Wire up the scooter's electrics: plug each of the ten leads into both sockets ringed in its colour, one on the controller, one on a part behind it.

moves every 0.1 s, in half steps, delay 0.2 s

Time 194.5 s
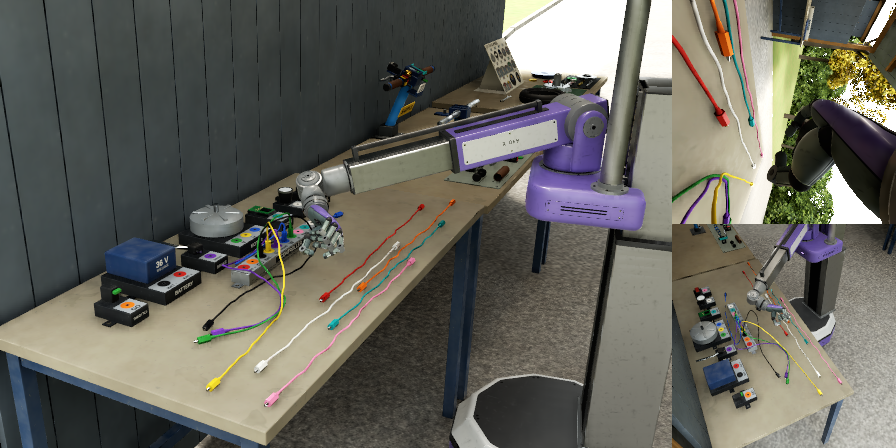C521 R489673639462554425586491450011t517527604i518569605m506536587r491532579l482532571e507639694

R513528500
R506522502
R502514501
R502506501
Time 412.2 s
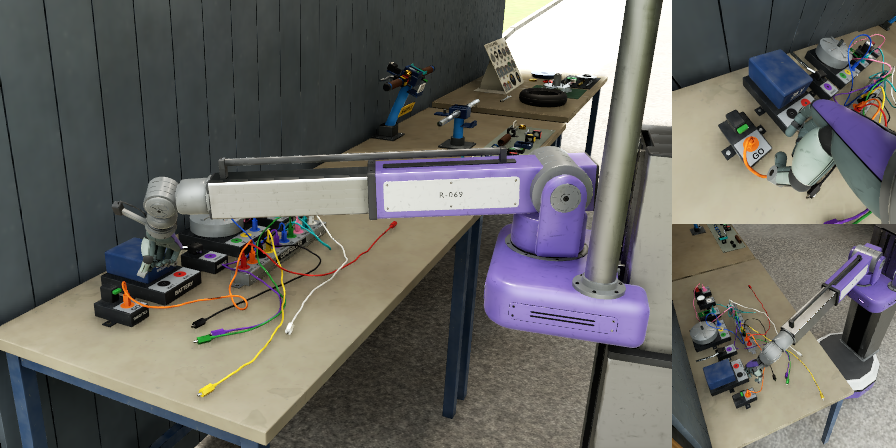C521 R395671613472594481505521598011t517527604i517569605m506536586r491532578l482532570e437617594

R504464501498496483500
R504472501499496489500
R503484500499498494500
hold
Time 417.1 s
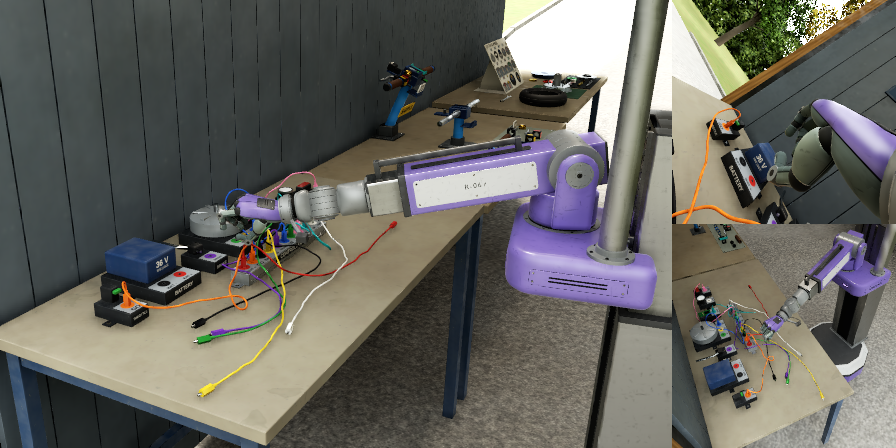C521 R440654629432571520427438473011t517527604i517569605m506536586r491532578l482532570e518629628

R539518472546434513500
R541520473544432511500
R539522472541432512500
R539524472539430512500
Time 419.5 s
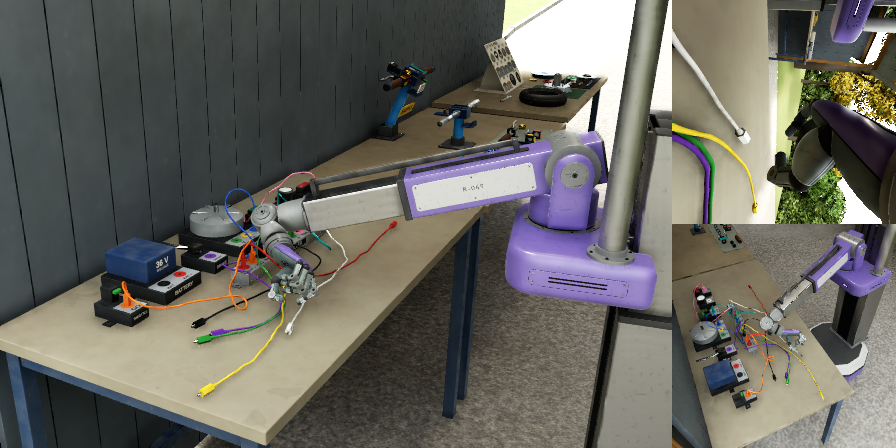C521 R474682601475558423593493465011t517527604i517569605m506536586r491532578l482532570e484645643

R503508500500502500500t500502500i500498500
R501520498500504500500t500501500i500499500
R501532496500506500500t501506497i501493497m500500499r500499498l501500499
R501540496500508500500t500501500i500498500m500501500r500500499l500500501
R502542497t500501500i500498500l500500501
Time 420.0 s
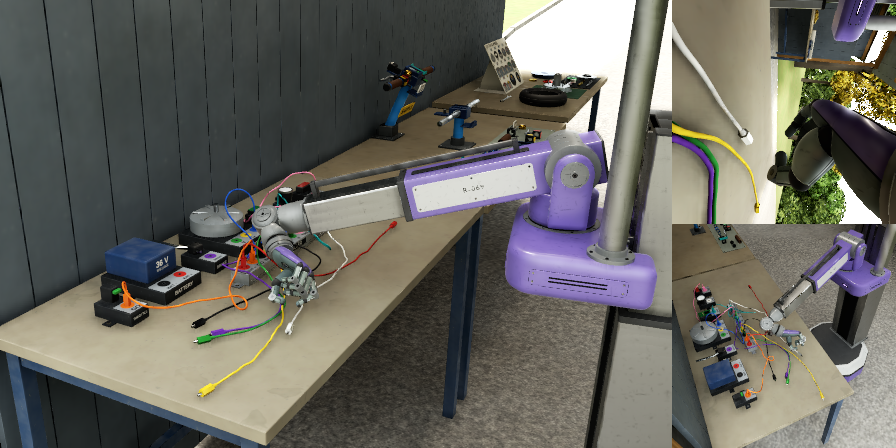C521 R474684600474558423593493463009t517528604i517568605m506536586r491532578l482532570e484647643

R502542497502504501500t501507498i502492497m500499498r500499497l501500498
R503542500t500499500i500500501m500500501r500499500l500500501
R502536501t500499501i499502501l500500501
R502524501r500500501
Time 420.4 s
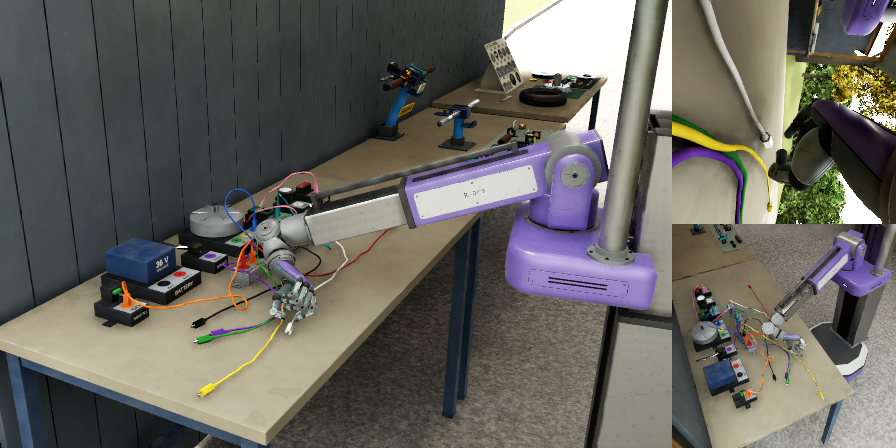C521 R474693599471558424591493460003t518531603i518563604m506536586r491531578l482532570e485654643

R502514501t500499501
Ri500501500
hold
R501504498t503498501
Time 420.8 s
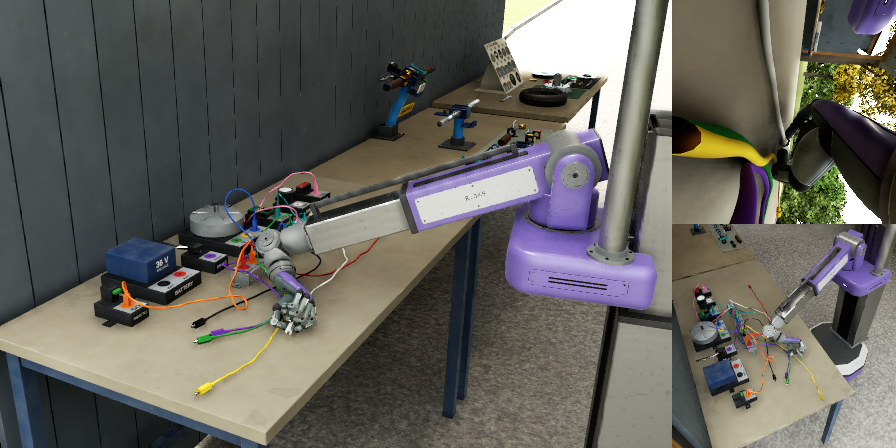C521 R474699599470559425591494459005t516531603i518565605m506536587r492531578l482532570e485659643

hold
Rt503501501i500499500
Rt503504501i501496500
R500502500t502504501
Ri501495499
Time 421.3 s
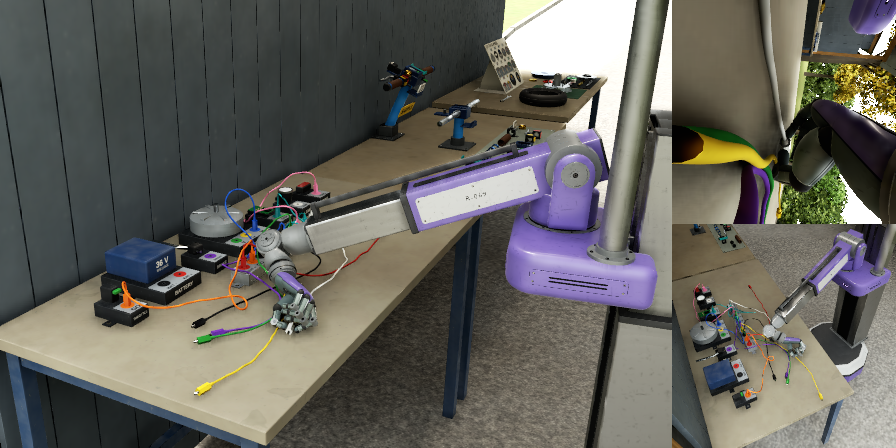C521 R474699599470559425591494459005t515531603i518565605m506536587r492531578l482532570e486659643

Rt502504500i500495499
hold
Rt502500499i500498499
Rt503503498i501495497m500499497r500500497l501500498
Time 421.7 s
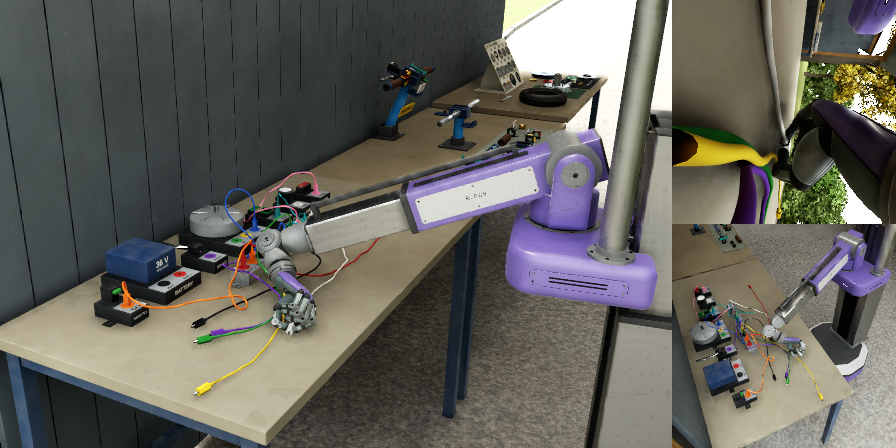C521 R474699599470559425591494459001t515533604i518562605m506536587r492531578l482532570e486659643

Rt503506497i502492496m500498496r500499496l502499496
Rt503507497m500498496r500499496
Rm500498496r500499496l502499496
Ri501492496m500498496r500499496l501499496
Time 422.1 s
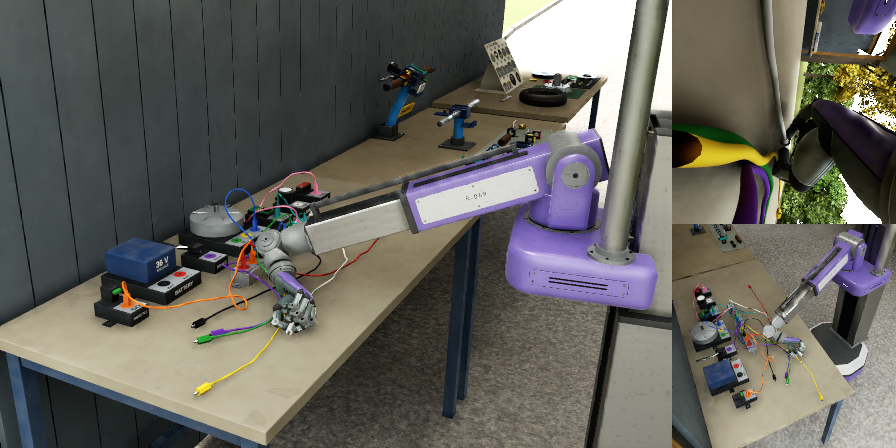C521 R474699599471559425591494459000t516534603i518561604m506535585r492531576l482532568e485659643

Rm500499496r500499496l501499496
Rm500499496r500499496l501500496
R502498501t502506497m500499496r500499496l501500497
R502490501m500499496r500499496l501500498
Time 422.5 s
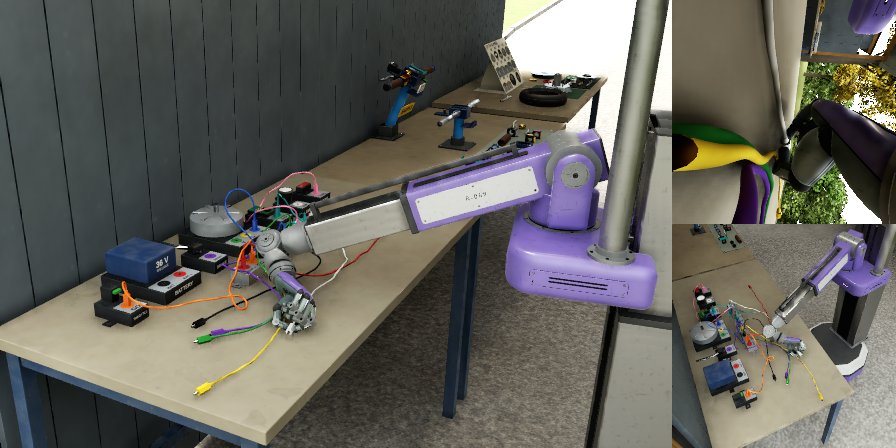C521 R474699599471559425591494459000t516535603i518561604m507533579r492529572l484530562e485659643

R502478501m500499496r500499496l500500498
R500470503m500499496r500499496
R502470504t501504498i501494497m500500496r500500496l500501499
R503482502t501502499i501496498m500501498r500501498
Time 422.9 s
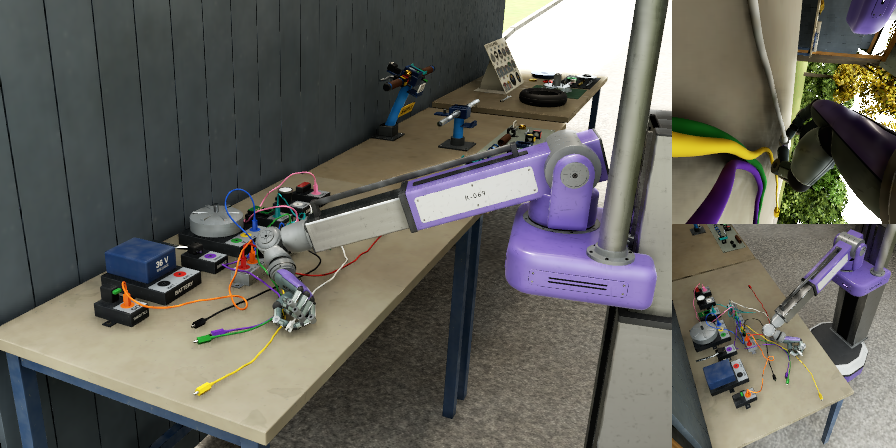C521 R474696599471559425591494459000t517535603i519561604m507532574r492528568l484530559e486657643

Rt500502499m500501501l500501502
hold
Rm500500503r499501500l500500503
hold
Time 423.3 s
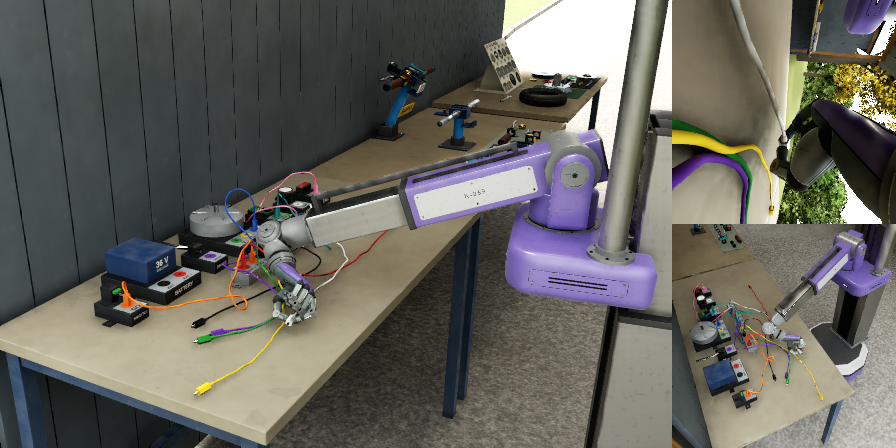C521 R474693600471559425591493459000t518535604i519561604m507532572r492529566l483531558e486654643

hold
R502492501t500505497i501493497m500501501l501500502
R502486501t500509495i501490495m500501500l501500501
R502478501i502490495m500500498r500500497l501500499
R502472501t500510495m500500497r500500496l501500498
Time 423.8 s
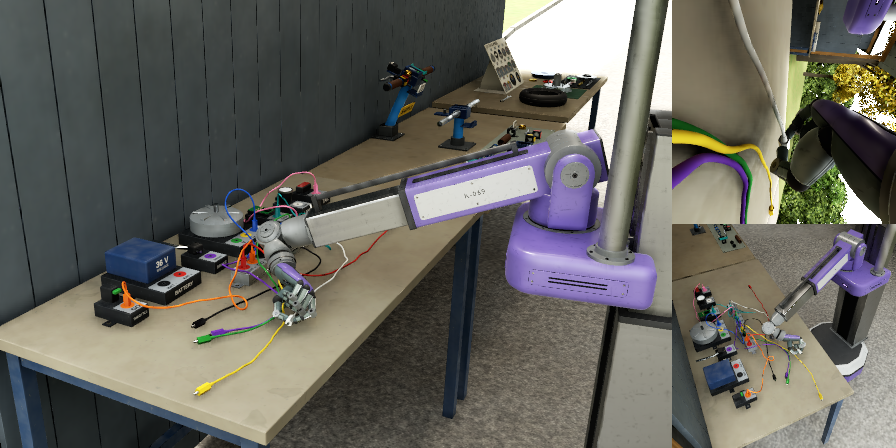C521 R474693600471559425591493459000t518535604i519561604m507533575r492529567l483531560e486654643

R502472507498504499500t501510495i502490495m500500497
R501476511498506499500m500500497r500500497
R502478517498510499500l501500500
R503478522497514500500
